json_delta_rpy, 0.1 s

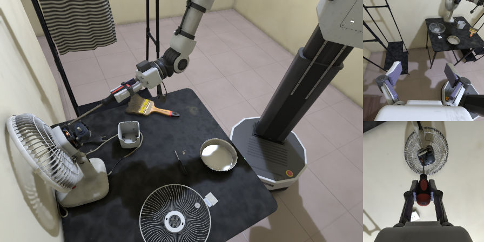R 648 -729 1053, 81 -55 -21, 58 72 38, 25. L 545 274 1194, 51 -69 -51, -81 -58 -2, 96. Camera 1068 -445 1533, -63 -12 -77, -30 95 10

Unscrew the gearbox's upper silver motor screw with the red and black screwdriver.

{"right": {"position": {"x": -0.6, "y": 0.1, "z": 0.3}, "rotation": {"roll": -0.5, "pitch": 0.5, "yaw": 0.3}, "grip": 0.01}, "left": {"position": {"x": 0.3, "y": 0.2, "z": -0.1}}}
